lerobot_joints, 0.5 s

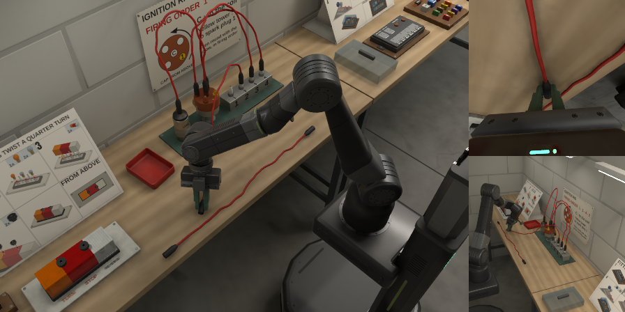R joints -47 37 80 25 62 87, 394 392 17, -24 29 -93, -78 -63 1, 15. Torso joints 385. Base. Camera -219 813 1118, 47 -43 -77, -70 -72 -3
{"j1.pos": -47.0, "j2.pos": 36.9, "j3.pos": 80.4, "j4.pos": 24.7, "j5.pos": 62.0, "j6.pos": 86.6, "grip.pos": 14, "t1.pos": 385.2, "forward.pos": 0.0, "left.pos": 0.0, "turn_left.pos": 0.0}

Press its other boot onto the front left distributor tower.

{"j1.pos": -51.6, "j2.pos": 32.5, "j3.pos": 81.5, "j4.pos": 7.6, "j5.pos": 61.9, "j6.pos": 93.7, "grip.pos": 0, "t1.pos": 385.2, "forward.pos": 0.1, "left.pos": 0.0, "turn_left.pos": 0.0}
